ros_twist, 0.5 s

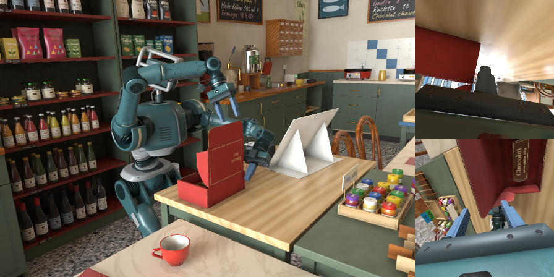R 500 -50 317, 39 0 -92, -92 1 -39, 66. L 543 4 56, 3 -75 -66, 100 4 1, 0. Base. Camera 1252 -1034 544, -64 73 -24, 75 65 -4

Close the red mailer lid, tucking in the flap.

right_twist: {linear: {x: 0.023, y: -0.005, z: -0.059}, angular: {x: -0.02, y: 0.27, z: -0.01}}
right_gripper: {position: 0.026}
left_twist: {linear: {x: -0.007, y: -0.006, z: -0.002}, angular: {x: 0.00, y: 0.00, z: -0.02}}
left_gripper: {position: 0.000}
cmd_vel: {linear: {x: 0.000, y: 0.000}, angular: {z: 0.000}}
